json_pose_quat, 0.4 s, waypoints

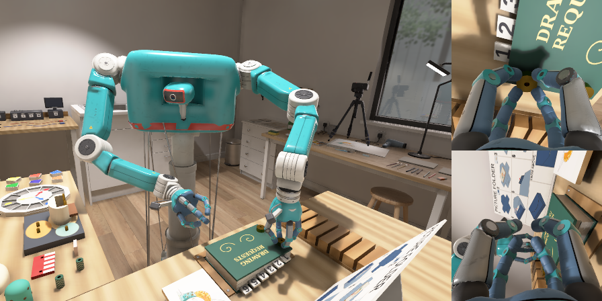R 499 38 109, 88 48 -3, -33 55 -77, 20, tips 0 -17 123, 17 0 123, 0 17 123, -17 0 123. L 549 254 57, -1 1 -100, -8 -100 -1, 21, tips 0 18 122, 17 0 123, 0 -17 123, -17 0 123. Base. Camera 1086 -28 477, -94 20 -29, 19 98 5
{"right": {"position": [0.499, 0.038, 0.109], "rotation": [0.683, -0.457, 0.555, -0.131], "gripper": 0.020, "thumb": [0.000, -0.017, 0.123], "index": [0.017, 0.000, 0.123], "middle": [0.000, 0.017, 0.123], "ring": [-0.017, 0.000, 0.123]}, "left": {"position": [0.549, 0.254, 0.057], "rotation": [0.003, -0.999, 0.039, 0.003], "gripper": 0.021, "thumb": [0.000, 0.018, 0.122], "index": [0.017, 0.000, 0.123], "middle": [0.000, -0.017, 0.123], "ring": [-0.017, 0.000, 0.123]}, "base": [0.000, 0.000, 0.000]}

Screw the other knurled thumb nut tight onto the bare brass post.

{"right": {"position": [0.498, 0.038, 0.109], "rotation": [0.684, -0.457, 0.554, -0.128], "middle": [0.000, 0.016, 0.123]}, "left": {"position": [0.549, 0.255, 0.058], "rotation": [0.000, -0.876, 0.483, 0.004], "gripper": 0.006, "thumb": [0.000, 0.011, 0.120], "index": [0.005, 0.000, 0.117], "middle": [0.000, -0.006, 0.118], "ring": [-0.004, 0.000, 0.117]}}
